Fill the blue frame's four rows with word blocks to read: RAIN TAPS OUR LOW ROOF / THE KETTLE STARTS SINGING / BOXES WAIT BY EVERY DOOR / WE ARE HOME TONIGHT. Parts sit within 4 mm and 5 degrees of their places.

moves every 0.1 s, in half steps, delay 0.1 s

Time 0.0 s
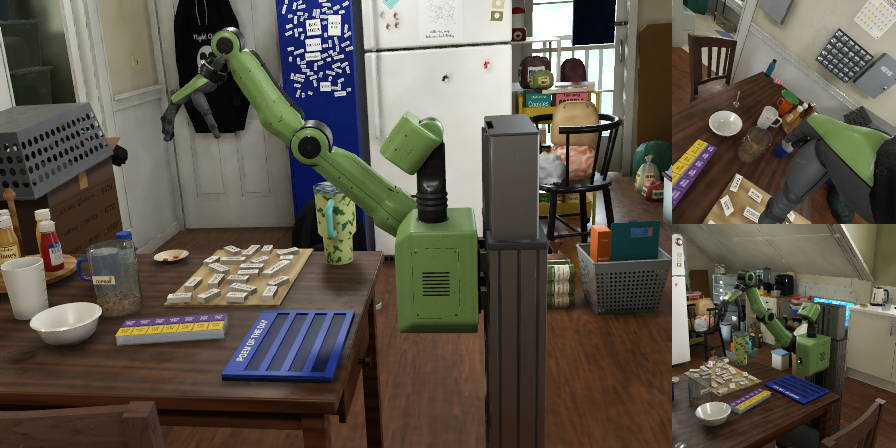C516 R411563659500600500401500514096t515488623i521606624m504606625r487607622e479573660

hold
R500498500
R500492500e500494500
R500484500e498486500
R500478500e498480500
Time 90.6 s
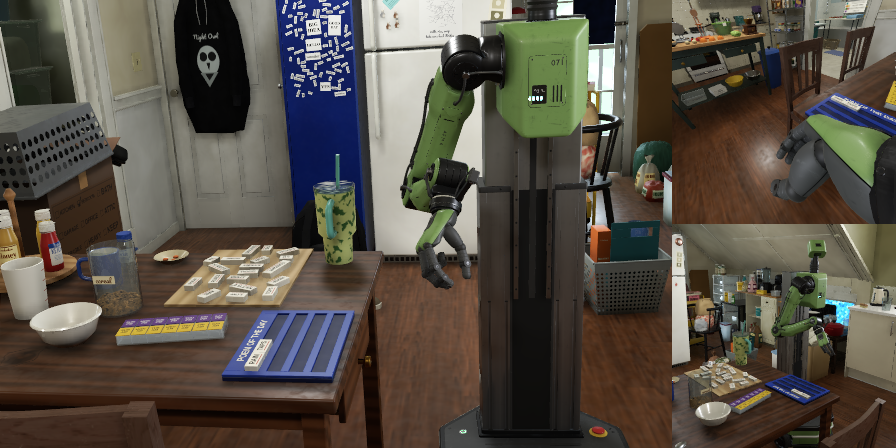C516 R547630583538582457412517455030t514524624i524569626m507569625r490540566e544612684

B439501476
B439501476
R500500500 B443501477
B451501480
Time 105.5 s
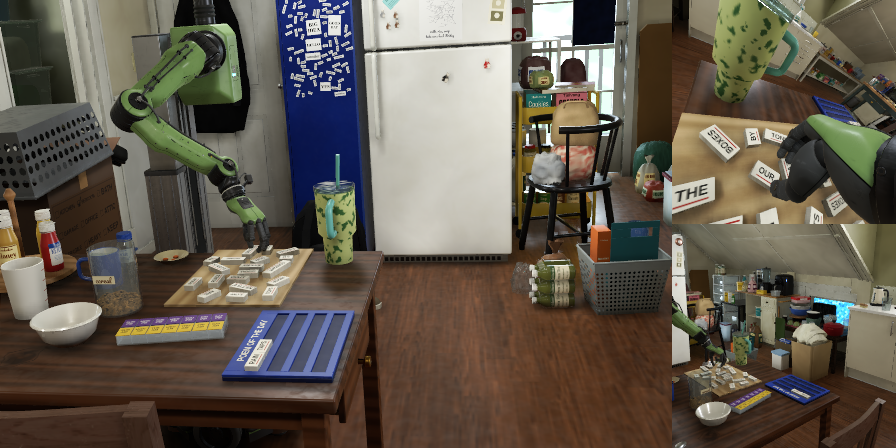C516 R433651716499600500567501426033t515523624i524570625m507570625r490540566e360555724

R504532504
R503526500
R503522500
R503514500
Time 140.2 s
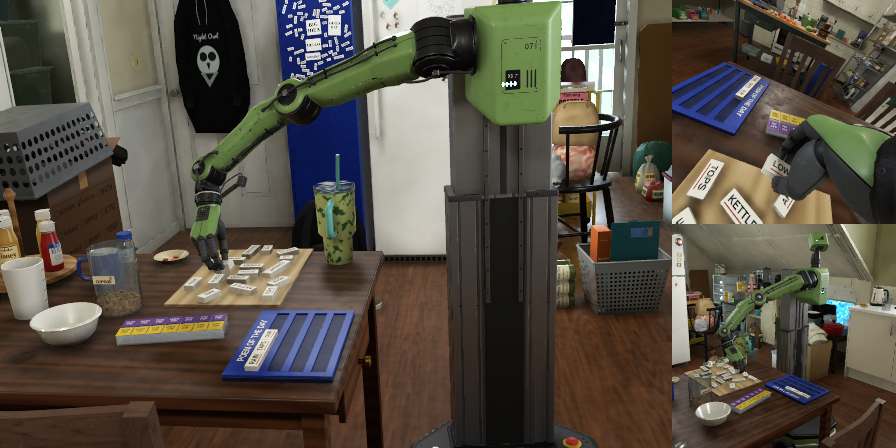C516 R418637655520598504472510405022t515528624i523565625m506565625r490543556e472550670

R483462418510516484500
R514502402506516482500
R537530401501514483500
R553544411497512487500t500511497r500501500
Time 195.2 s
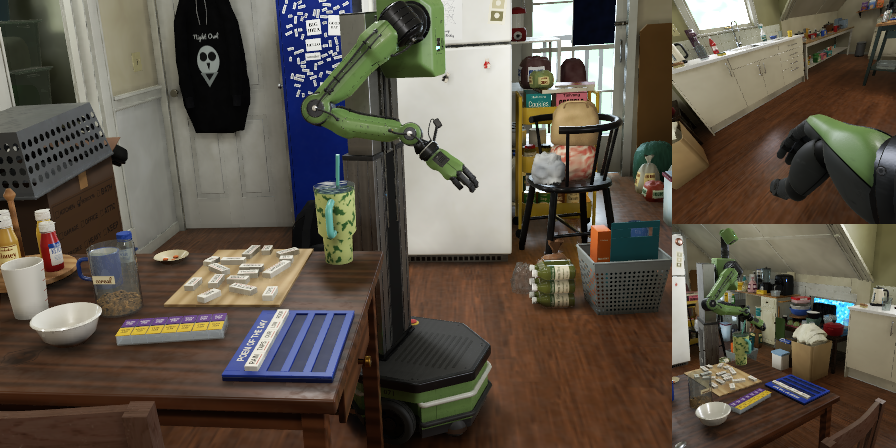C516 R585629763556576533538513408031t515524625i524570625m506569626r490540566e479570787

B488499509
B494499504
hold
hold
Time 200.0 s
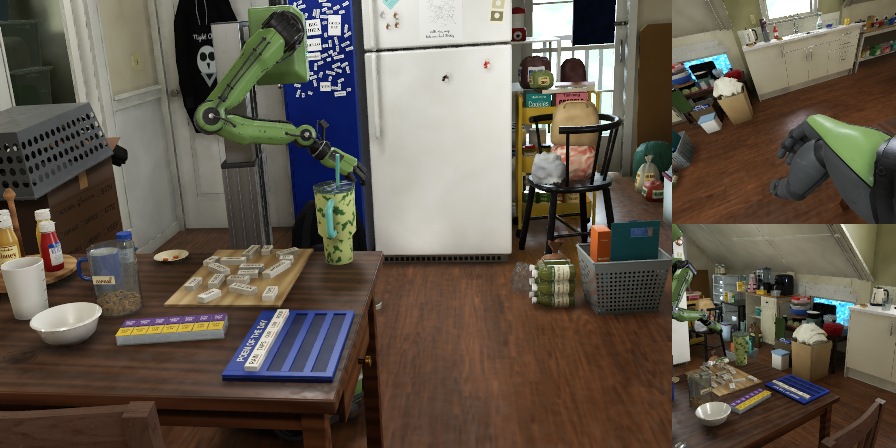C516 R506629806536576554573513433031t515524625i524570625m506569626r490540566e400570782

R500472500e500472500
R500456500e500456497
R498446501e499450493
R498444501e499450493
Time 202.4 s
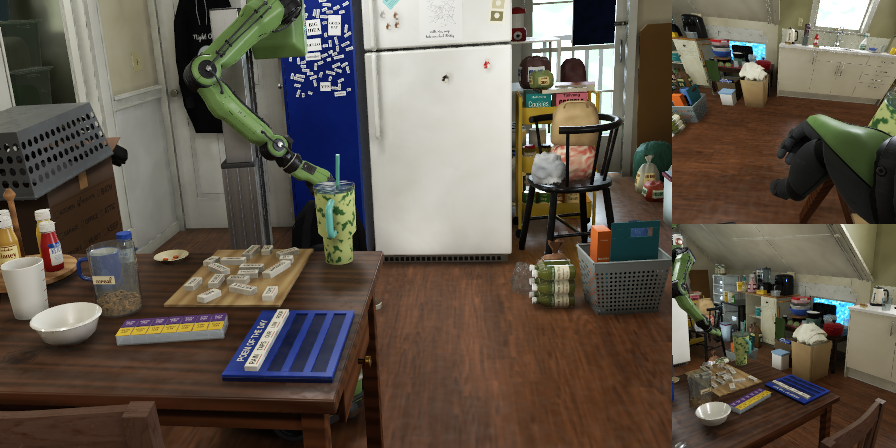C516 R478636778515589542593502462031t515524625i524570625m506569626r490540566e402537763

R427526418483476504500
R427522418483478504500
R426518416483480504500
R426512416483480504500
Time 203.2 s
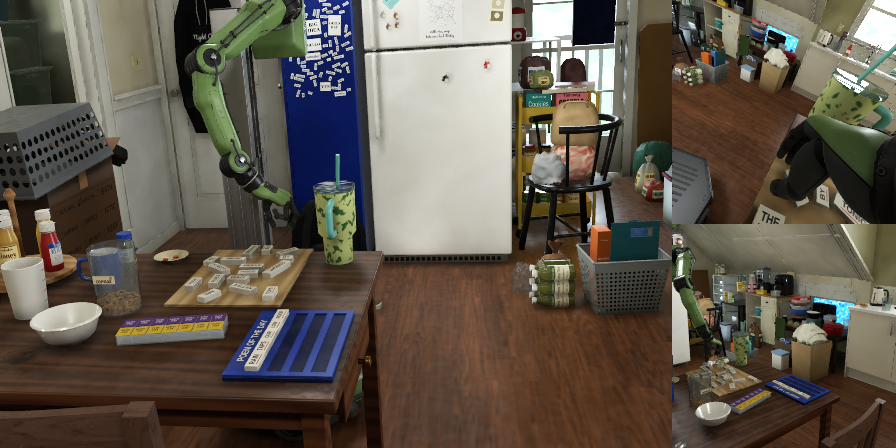C516 R446644742500598520600502490031t515524625i524570625m506569626r490540566e406529753

R449532482482500507500
R472524497
R490510500495502504500
hold
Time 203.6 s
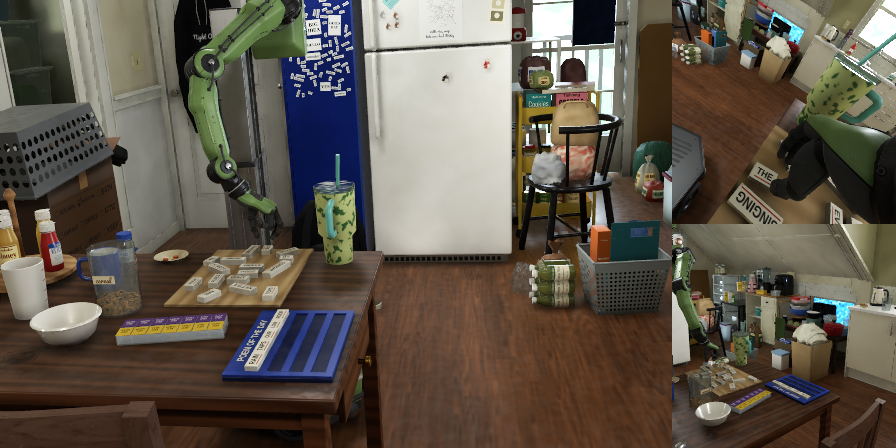C516 R437649738496599509599505491031t515524625i524570625m506569626r490540566e405533757

hold
R500500500
hold
R501510507499500498500
R504528520493500495500
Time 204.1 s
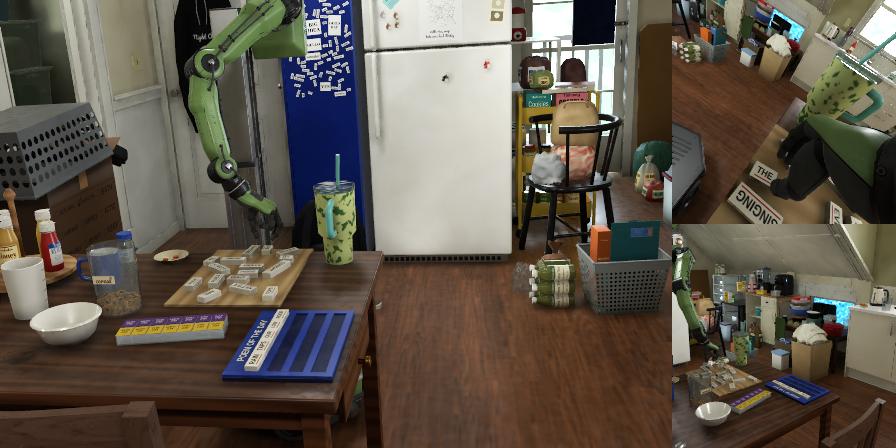C516 R437649738495599509599506490031t515524625i524570625m506569626r490540566e405533757

R505538525492500494500
R503536516491500495500
R499528506492500496500
R500524500493500498500
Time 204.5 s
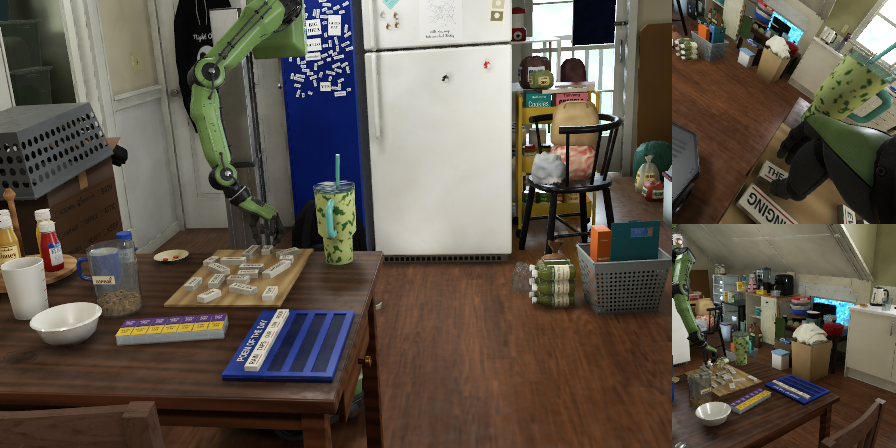C516 R438655741499600504600502490031t515524625i524570625m506569626r490540566e404540763

R500518500496500498500
R501512502497500500500
R500506503
hold
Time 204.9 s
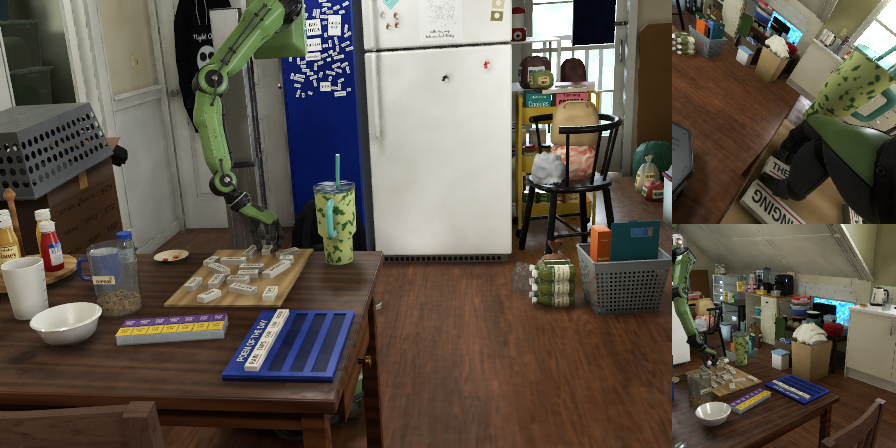C516 R438659741500600501600500490031t515524625i524570625m506569626r490540566e406544766

R500500500500500500500
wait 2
R500500500
Rt500506499i500496500m500495499
Rm500494499
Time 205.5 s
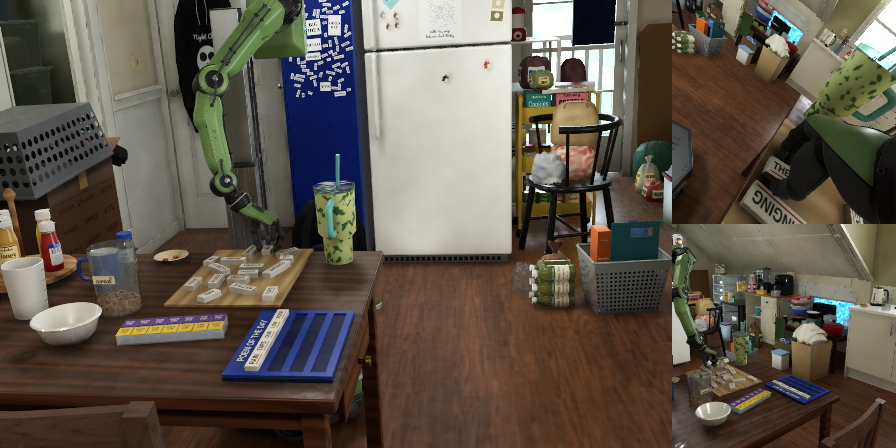C516 R438660742500600500600500490031t515524625i524570625m506569626r490540566e406545766

Rt500506500i500496500m500494500
Rt500499500i500495500m500501500
Rt500502499i500499500m500499499
Rt501508498i499498499m500496498r500501499
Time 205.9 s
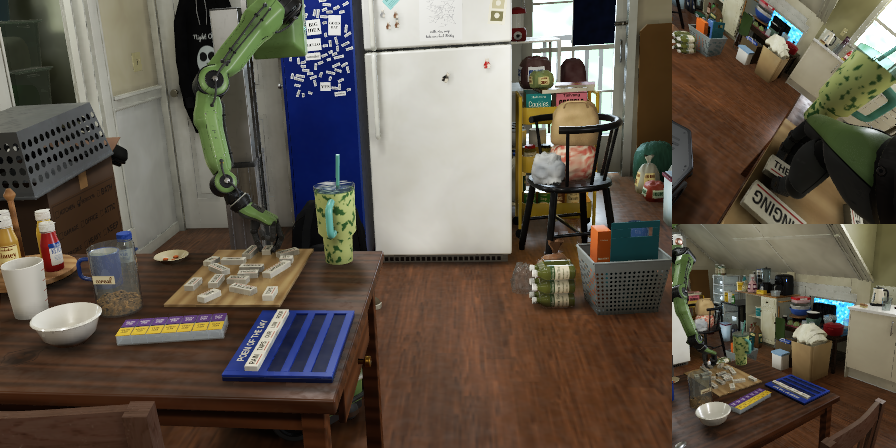C516 R438660742500600500600500490024t515527625i524566626m506565626r490540566e406545766

Rt501514496i499496498m500494498r500500497
Ri499495498
Rt501512497i499494499m500494498r500500497
R500496500r500500497
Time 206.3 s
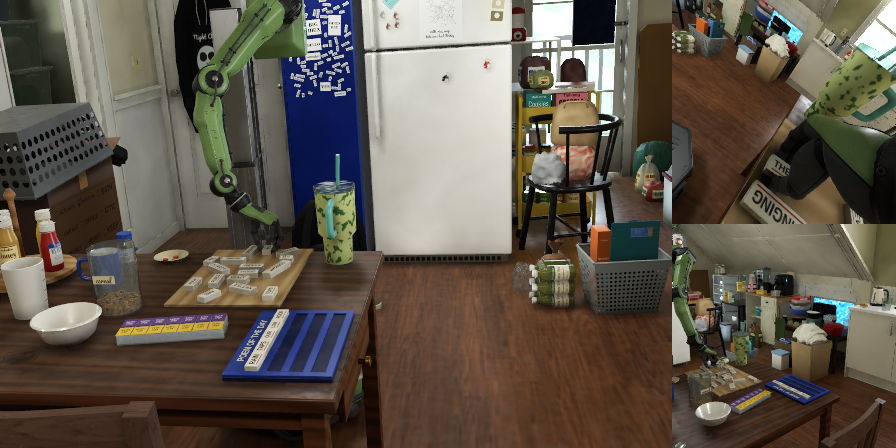C516 R438660742500600500600500490022t515529624i523566625m506565625r490540563e406545766

R500488500503500500500
R502478499507500502500r500501497
R502468499508500504500
R500458497511500507500r500501497
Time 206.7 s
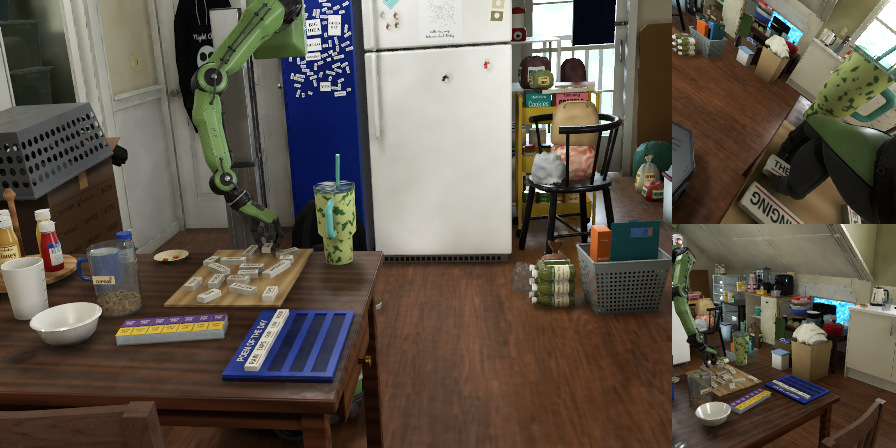C516 R438657741500600502600501490022t515529624i523566625m506565625r490540560e405542764

R504450502515500506500
R526450522521502503500
R551456546524506498500i500494498r500501499
R559468568525512495500
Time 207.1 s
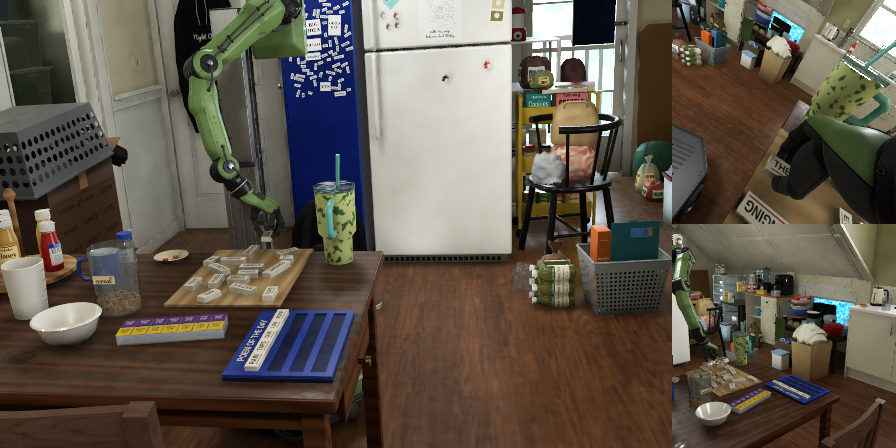C516 R439648743496599513599505490022t515529624i523566625m506565625r490541557e403532757

R553478583525516495500
R548484593522520498500
R548484593522522498500
R549482592522524498500
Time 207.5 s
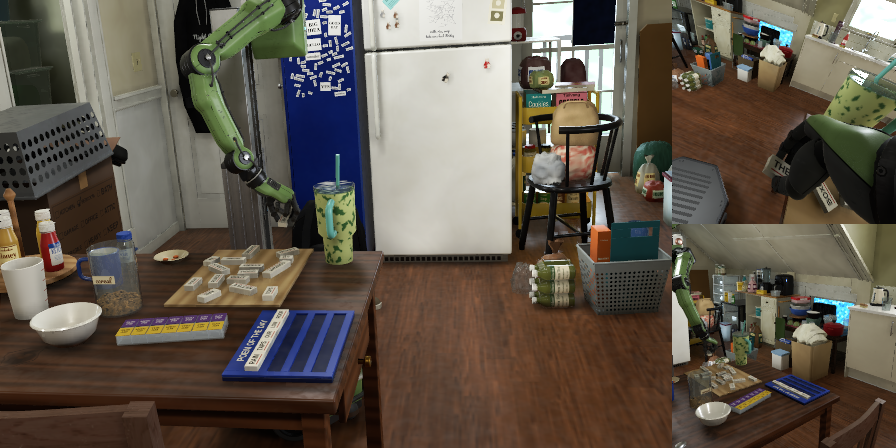C516 R451643760500596529598506480022t515529624i524565625m506565625r490542556e401529757

R551478590519524498500
R552472589519524498500
R553466586519526498500
R553460581520526499500
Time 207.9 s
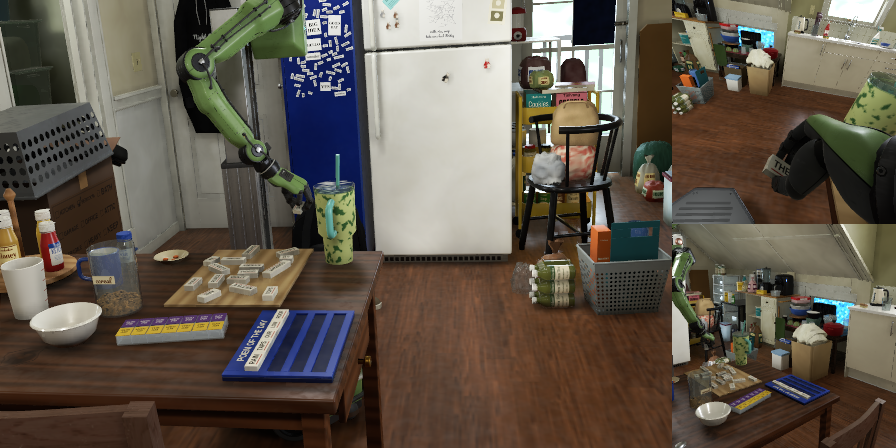C516 R463638781509590543592509463022t515529624i524565625m506565625r490542556e396532766

R553456578520526499500
R554450572519526498500
R554444569520528496500
R555438564522528498500
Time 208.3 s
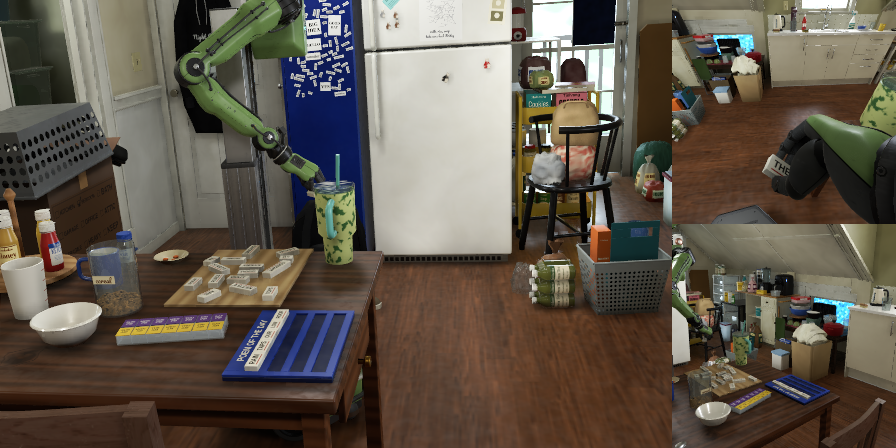C516 R473630795517584551585513449022t515529624i524565625m506565625r490542556e392535773

R553436558519528498500
R545442546516522497500
R531454531512518498500
R516472516507510499500
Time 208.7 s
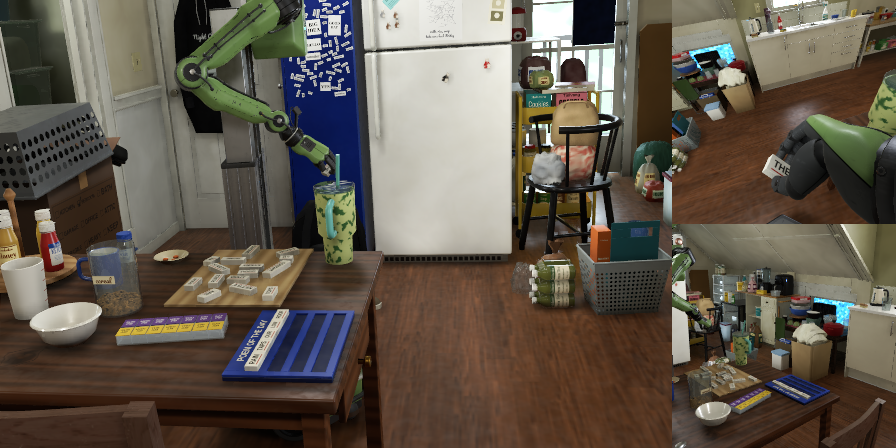C516 R484617808529577557574519436022t515529624i524565625m506565625r490542556e389538784

hold
hold
hold
R500500500
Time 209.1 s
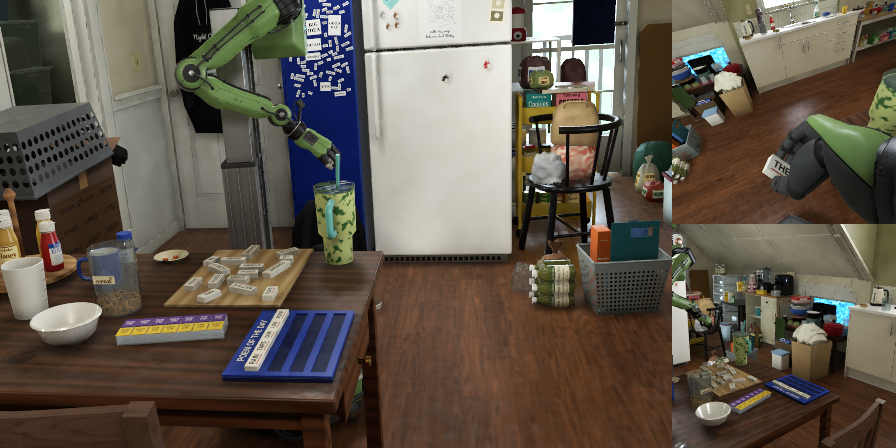C516 R486613810531575558572521434022t515529624i524565625m506565625r490542556e388538786

B505500498
B515500496
B526500492
B537500489
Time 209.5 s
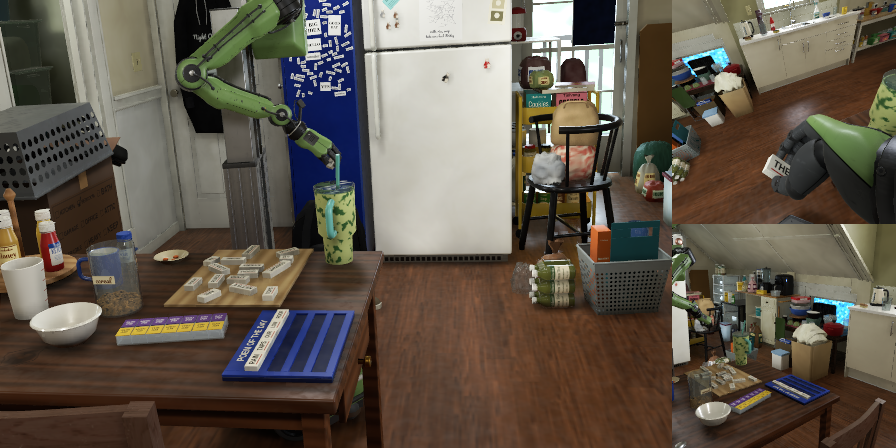C516 R487613809532575558572521433022t515529624i524565625m506565625r490542556e391538787

B546499486
B555499484
B561499482
B566499482
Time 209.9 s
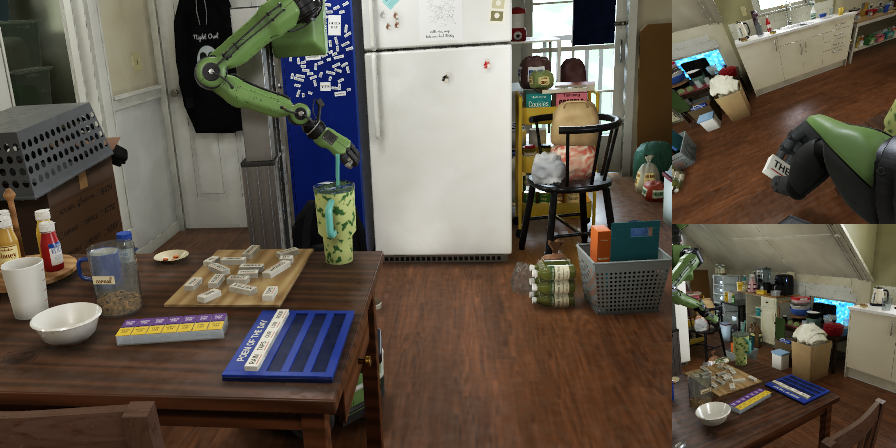C516 R504613807534575557569521431022t515529624i524565625m506565625r490542556e406538788

B569499480
B572499479
B572498479
B570498479
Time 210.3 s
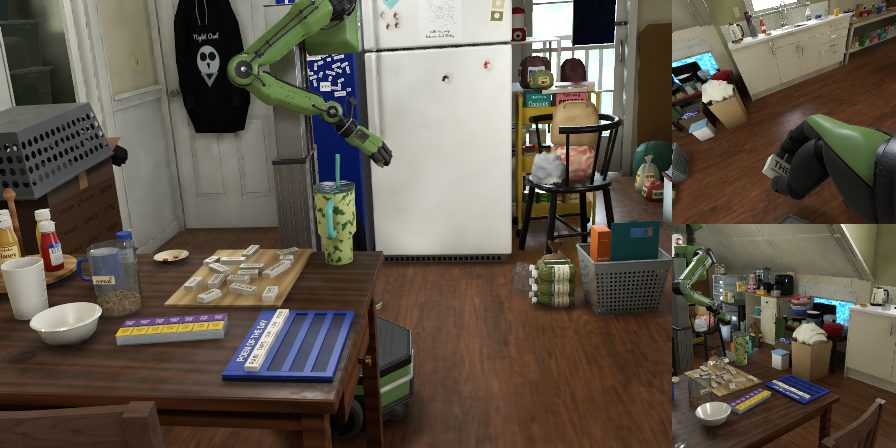C516 R529613802537575555565521427022t515529624i524565625m506565625r490542556e430538788

B566499482
B562499484
B555499484
B547499486
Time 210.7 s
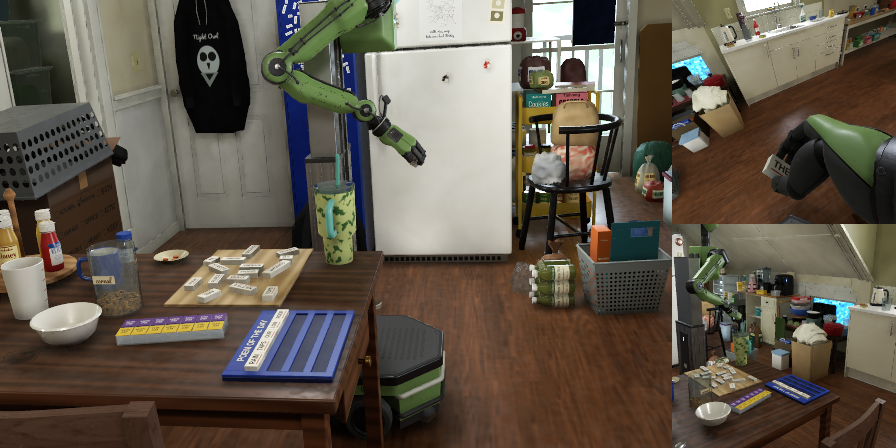C516 R554613796540575553561521424022t515529624i524565625m506565625r490542556e454538788

B538499490
B528500493
B516500496
B506500498
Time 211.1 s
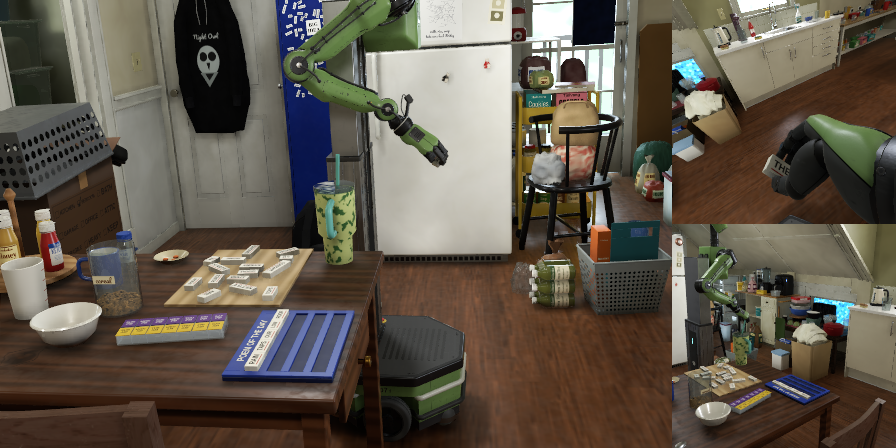C516 R569614791542575551558522422022t515529624i524565625m506565625r490542556e468538787

B504500495
B507500490
B513500483
B518499477
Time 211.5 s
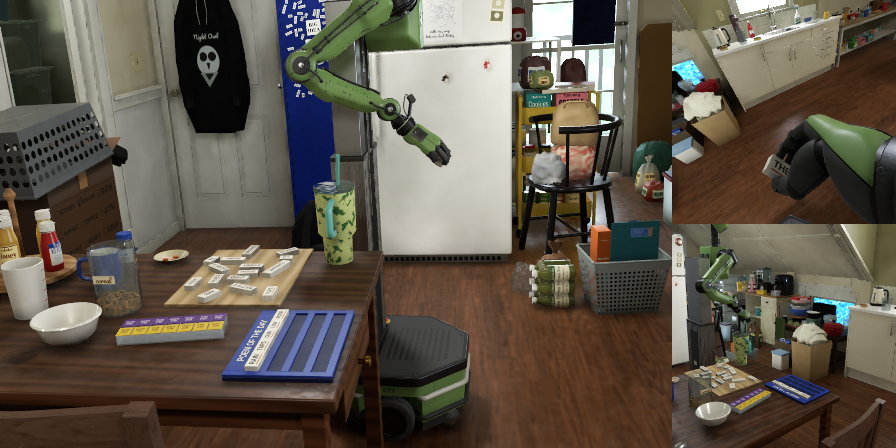C516 R570613790543575550557521420022t515529624i524565625m506565625r490542556e471538787

B523499471
B528499466
B532499461
B537498454
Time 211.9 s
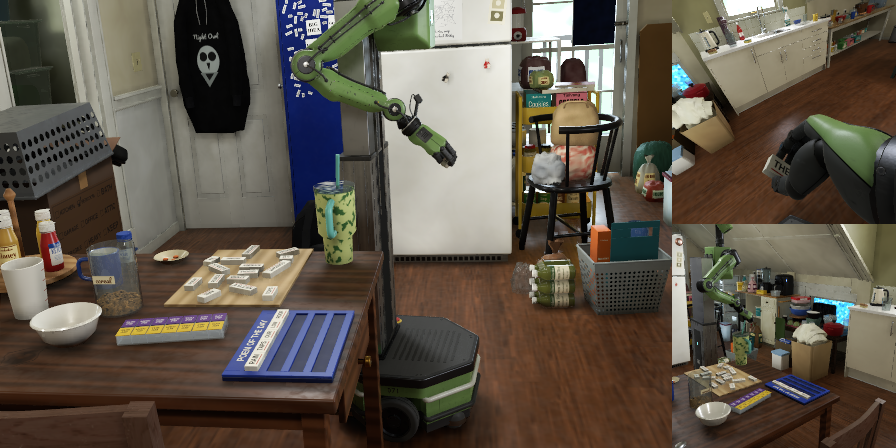C516 R575613785546575547551521416022t515529624i524565625m506565625r490542556e475538790

B541498448
B546498444
B549497440
B553497433
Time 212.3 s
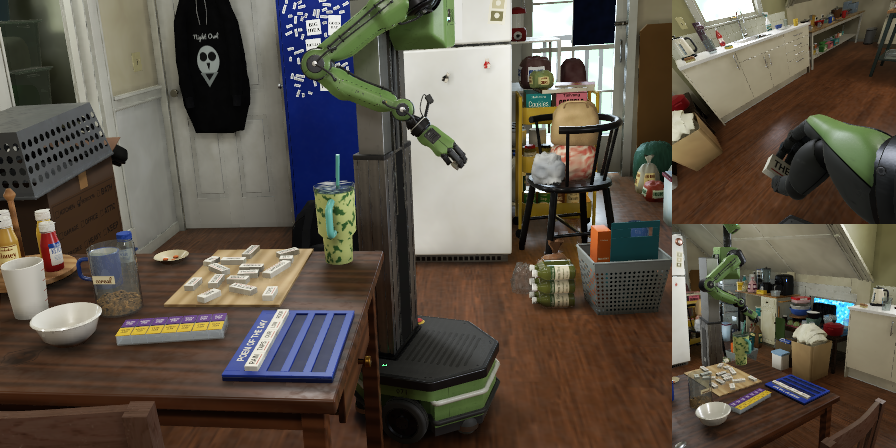C516 R581613775553575540538521410022t515529624i524565625m506565625r490542556e483538794

B556496429
B559496427
B562495423
B564495420
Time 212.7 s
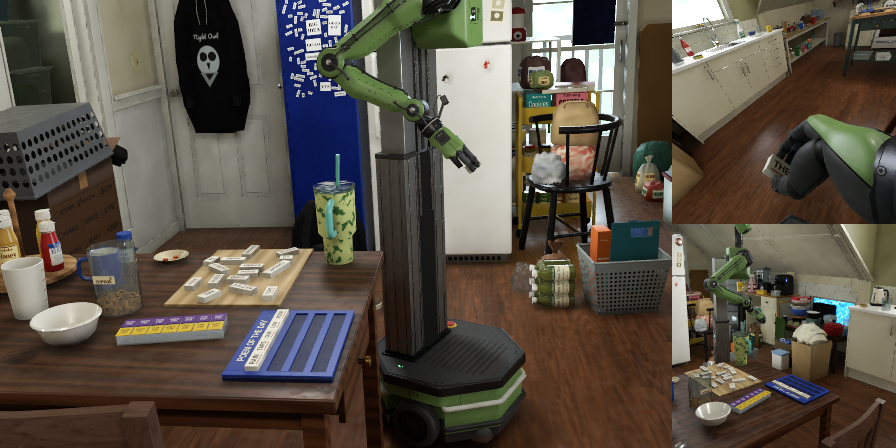C516 R589613760560575529519521404022t515529624i524565625m506565625r490542556e496538798

B566495417
B568494416
B570494413
R498500500502502500500 B571494412
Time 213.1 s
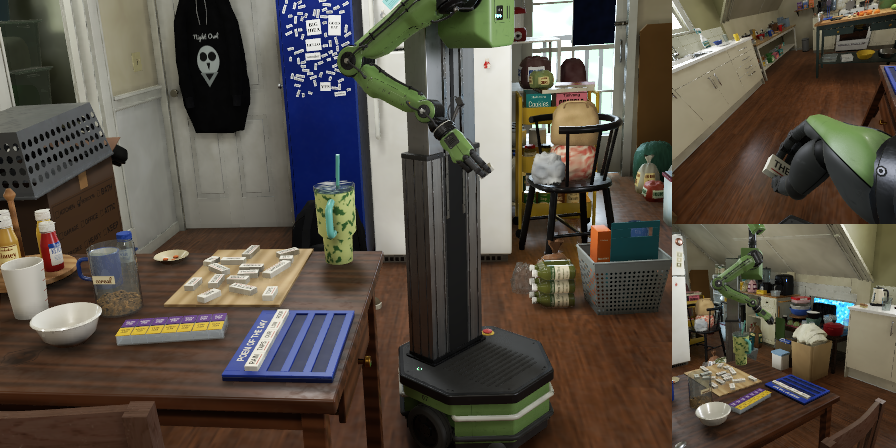C516 R593613738565575512493521403022t515529624i524565625m506565625r490542556e516538799

B571494412
R498500500500500500500 B572493410
B572493411
B572493413
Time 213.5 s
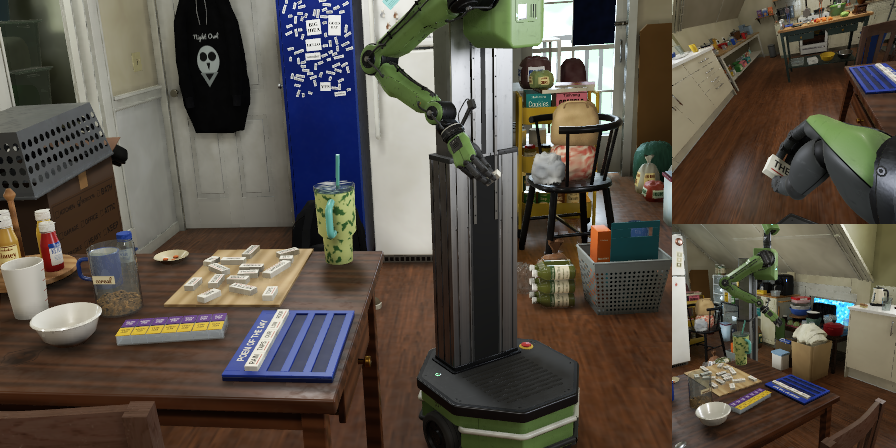C516 R592613719566575497471522407022t515529624i524565625m506565625r490542556e529538796

R499502498 B571494414
B569494414
B568494415
B566494417
